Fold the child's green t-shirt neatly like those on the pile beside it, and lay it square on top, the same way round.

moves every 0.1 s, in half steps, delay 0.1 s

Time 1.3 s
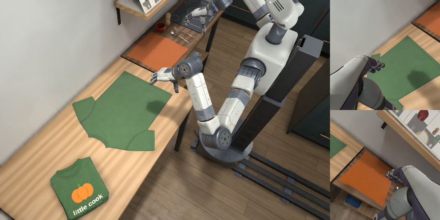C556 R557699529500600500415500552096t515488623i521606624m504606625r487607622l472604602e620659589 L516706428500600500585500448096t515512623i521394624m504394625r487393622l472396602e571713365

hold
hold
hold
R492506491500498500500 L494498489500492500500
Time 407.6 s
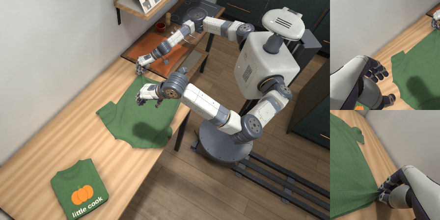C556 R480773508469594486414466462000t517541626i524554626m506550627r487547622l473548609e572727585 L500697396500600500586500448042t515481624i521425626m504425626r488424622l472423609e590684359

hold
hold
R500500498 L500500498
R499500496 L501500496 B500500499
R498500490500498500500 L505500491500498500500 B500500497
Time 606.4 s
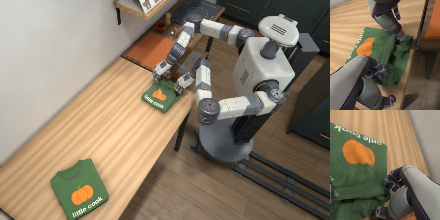C556 R516769493507599509409510460047t515516624i521578625m504578625r487579622l472580609e564725577 L549769479514598513595483525047t515484624i521422625m504422625r488422621l473420609e563710396

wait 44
R498496498498500498500t500492500i500508500m500507500r500507500l501506501 L500496498502496500500t500508500i500492500m500492500r500492500l500494500
R495490497495500497500 L499492496502492502500
R493484497493500495500t500494500 L499488494503490504500
R495482495491502495500l500502499 L499486494505488503500l500498500
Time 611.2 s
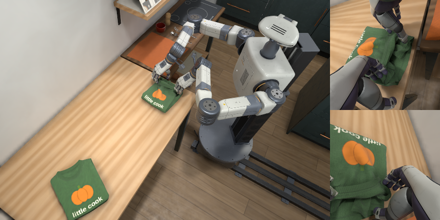C556 R515768492509599507409511459060t515509624i521585625m504584625r487585622l473586610e564725577 L549768478513598514595483528060t515490624i521415625m504416625r488415621l472414609e564709395

R495482493489502496500l499502499 L497486492507486503500l500498500
R496484490489500494500 L496488490505486503500
R500488488488500492500 L494490491505484505500
R504492487488502492500 L491490493507484505500
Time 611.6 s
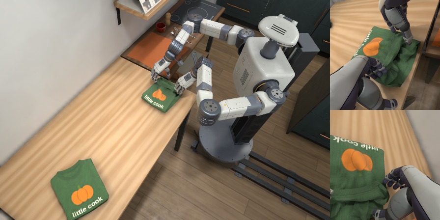C556 R514765491512599501409511459062t515508624i521586625m504585625r487585622l472588609e564724577 L548765477510598518592484535062t515492624i521415625m504415625r488414621l472412609e564709394

R506496485489502494500 L489494494507484505500
R509498482489502494500 L487496494507484503500e502496498
R513502482489500494500 L485500494505484503500
R515504481488500492500 L483502495505484505500
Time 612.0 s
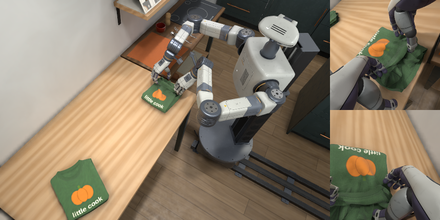C556 R516763487517598492409512459062t515508624i521586625m504585625r487585622l472588609e564725576 L546764476504597524588485545062t515492624i521415625m504415625r488414621l472412609e564709393

R513504484491500493500 L485504494505486505500
R513504484491502493500 L485504496505486503500
R512506486493502495500 L487504496505488503500
R510506488493500495500 L489504498504492501500
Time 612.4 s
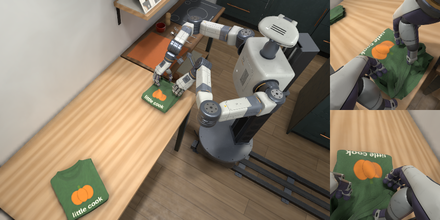C556 R519764483522596485410514459062t515508624i521586625m504585625r487585622l472588609e564728576 L542765475498596528583486554062t515492624i521415625m504415625r488414621l472412609e564710393

R507502493 L494502499502496502500
hold
hold
L500500500
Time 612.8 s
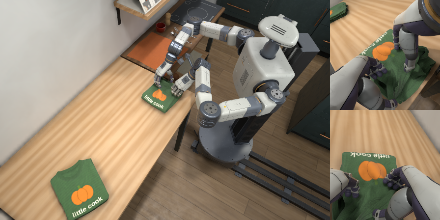C556 R520765482524596482410514458062t515508624i521586625m504585625r487585622l472588609e564728576 L541765475496596529581486557062t515492624i521415625m504415625r488414621l472412609e564711392

hold
R498502498 L500502500
R498506498 L500506498
R497510496 L500508498
R497512496 L500510498
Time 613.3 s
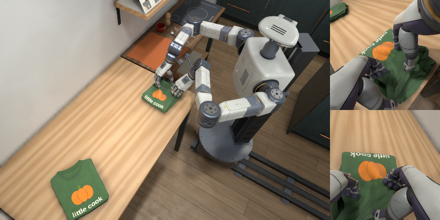C556 R520765482523596482410514458062t515508624i521586625m504585625r487585622l472588609e564729576 L540766475496596529581486556062t515492624i521415625m504415625r488414621l472412609e564711392

R497514496 L500512498
R497516496 L498514498
R497514496 L498512498
R497510496 L498510498
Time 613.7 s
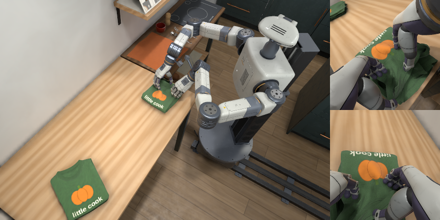C556 R519768481524596482410515458062t515508624i521586625m504585625r487585622l472588609e564730575 L540768474497596529581486556062t515492624i521415625m504415625r488414621l472412609e564713392

R500506500 L500506502
R503504508 L505502507
R508502513 L508500513
R509500517 L509502515
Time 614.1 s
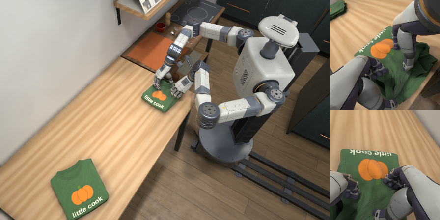C556 R520769482523596482410514458062t515508624i521586625m504585625r487586622l472588609e565731576 L541769475496596529581486556062t515492624i521415625m504414625r488414621l472412609e564713393

R511500518 L509502517
R511500518 L509502519
R514502522 L512500520
R514502524 L512502522
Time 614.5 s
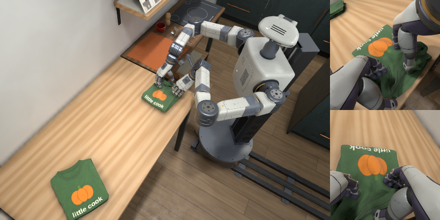C556 R522769485523596482410514458062t515508624i521586625m504585625r488586622l472588609e567730579 L543769478496596529581486556062t515492624i521414625m504414625r488414621l472412609e563714396

R514502526 L512502524e494494525
R514500526 L512502524
R516500526 L514500526
R516500526 L514502526
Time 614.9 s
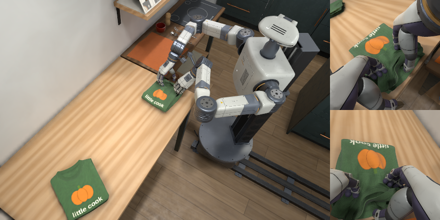C556 R526770491523596482410514458062t515508624i521586625m504585625r488586622l472588609e571730585 L546770484496596529581486556063t515492624i521414625m504414625r488414621l472412609e562714402

R517500528 L514502526
R517502528 L514502526
R517502528 L514502526
R517500528 L514500526
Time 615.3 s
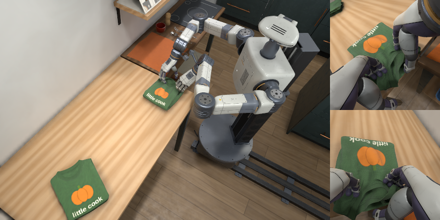C556 R529770496523596482410514458062t515508624i521586625m504585625r488586622l472588609e576729590 L549770489496596529581486556063t515492624i521414625m504414625r488414621l472412609e561715408

R514500526 L514500524
R514502524 L512502524
R514502524 L512502522
R514500522 L512502520
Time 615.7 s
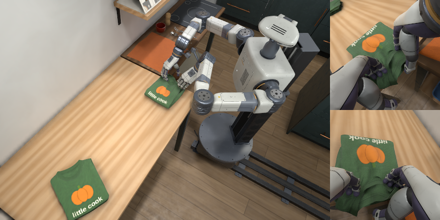C556 R532770501523596482410514458062t515508624i521586625m504585625r488586622l472588609e580729594 L551770494496596529581486557063t515492624i521414625m504414625r488414621l472412609e560715412

R513500520 L511500518
R511500518 L509502519
R509502517 L509502517
R509502515 L506502513
